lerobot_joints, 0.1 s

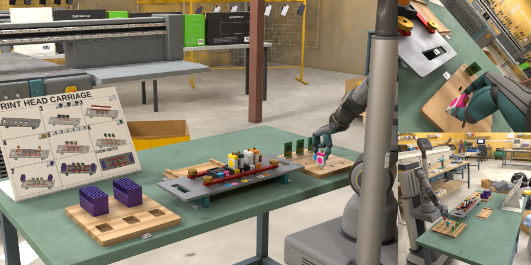R joints -30 -12 -66 128 24 30 -58, 388 -176 885, 0 0 -100, 100 1 0, 13, tips 13 20 104, 12 57 105, 5 36 57. Torso joints 431. Base. Camera -693 1029 1390, 80 -54 -26, -56 -83 -1
{"j1.pos": -29.9, "j2.pos": -11.6, "j3.pos": -66.4, "j4.pos": 127.7, "j5.pos": 24.5, "j6.pos": 29.9, "j7.pos": -57.9, "grip.pos": 17, "thumb_x.pos": 13.1, "thumb_y.pos": 20.5, "thumb_z.pos": 104.2, "index_x.pos": 12.2, "index_y.pos": 56.5, "index_z.pos": 105.2, "middle_x.pos": 5.2, "middle_y.pos": 36.4, "middle_z.pos": 56.8, "t1.pos": 430.6, "forward.pos": 0.0, "left.pos": 0.0, "turn_left.pos": 0.0}

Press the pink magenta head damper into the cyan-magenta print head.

{"j1.pos": -17.4, "j2.pos": -17.4, "j3.pos": -46.6, "j4.pos": 126.8, "j5.pos": 10.9, "j6.pos": 33.9, "j7.pos": -39.5, "grip.pos": 0, "thumb_x.pos": 15.4, "thumb_y.pos": 47.0, "thumb_z.pos": 94.3, "index_x.pos": 17.3, "index_y.pos": 30.6, "index_z.pos": 94.5, "middle_x.pos": 5.2, "middle_y.pos": 36.3, "middle_z.pos": 55.2, "t1.pos": 430.6, "forward.pos": -0.2, "left.pos": 0.0, "turn_left.pos": 0.0}
